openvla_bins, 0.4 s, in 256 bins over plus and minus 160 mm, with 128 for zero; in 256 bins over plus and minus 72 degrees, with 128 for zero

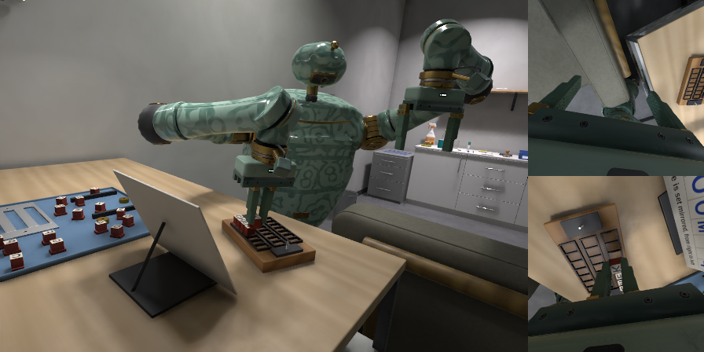R -15 82 590, -18 94 30, -87 -1 -49, 17. L 353 -68 648, -6 97 24, -98 -1 -20, 110. Base. Camera 301, 6 -97 -24

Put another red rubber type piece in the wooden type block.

126 136 131 130 128 126 29 128 128 128 128 128 128 255 128 128 128
